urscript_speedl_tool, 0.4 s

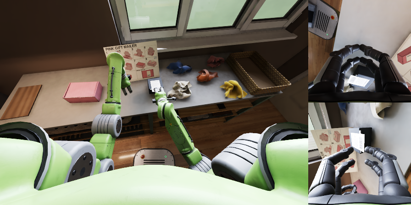R 28 594 416, -12 57 82, 8 82 -56, 26, tips 19 -21 147, 18 20 146, -18 21 146, -18 -21 146. L -188 586 424, 0 100 0, -50 0 86, 0, tips 19 6 146, 18 -7 146, -18 -6 146, -18 7 146. Base. Head 0 60. Camera 738, 0 87 50, 100 0 0

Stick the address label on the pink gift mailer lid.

speedl(in_tool([0.005, 0.045, 0.052, 0.02, -0.01, -0.02]), a=5) # right
rq_move(202) # right
set_thumb([0.000, 0.000, 0.000]) # right
set_index([0.000, 0.000, 0.000]) # right
set_middle([0.000, 0.000, 0.000]) # right
set_ring([0.000, 0.000, 0.000]) # right
speedl(in_tool([-0.001, 0.000, 0.000, 0.00, 0.00, 0.00]), a=5) # left
rq_move(255) # left
set_thumb([0.000, 0.000, 0.000]) # left
set_index([0.000, 0.000, 0.000]) # left
set_middle([0.000, 0.000, 0.000]) # left
set_ring([0.000, 0.000, 0.000]) # left
set_base([0.000, 0.001, 0.001])
set_head([0.00, 0.00])
